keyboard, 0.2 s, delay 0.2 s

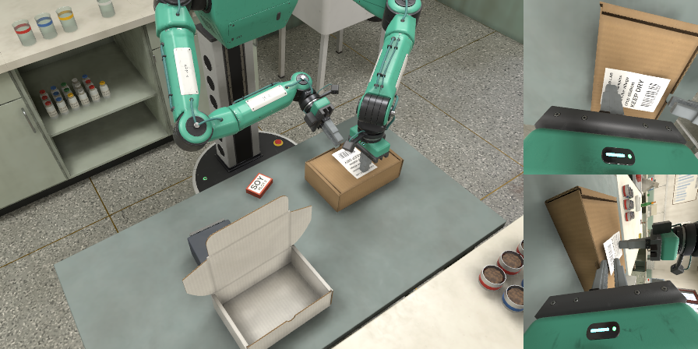R 183 950 992, 51 37 -77, 19 -93 -32, 12. L 249 961 888, 0 100 -1, -54 1 84, 0. Base. Camera 1048, -3 74 67, 100 5 0

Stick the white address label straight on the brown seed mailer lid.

R> d1 f18 s3 L> a1 w1
